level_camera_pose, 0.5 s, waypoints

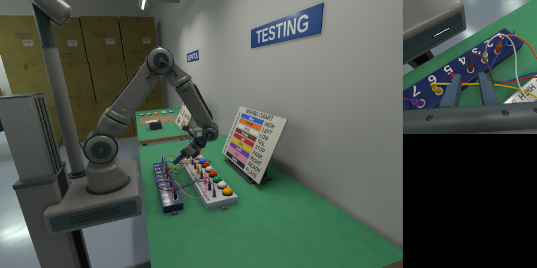R -138 402 955, -73 65 20, 26 0 96, 27. Base. Camera 514, -2 28 96, 100 6 0
R465600489427565520526500596027 B500500500

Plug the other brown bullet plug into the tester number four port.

R475576486426565520526501596067
